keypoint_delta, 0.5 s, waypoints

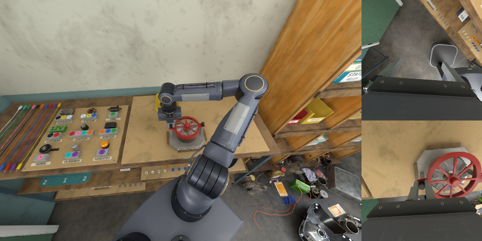R -53 586 425, 0 100 1, 100 0 9, 16. L -564 413 -113, 0 100 0, 73 0 68, 110. Base. Head -43 52. Camera 739, 0 79 61, 100 0 0

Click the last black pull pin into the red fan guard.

R501507501515499499483499496 L500500501499500500499501500 B500500500
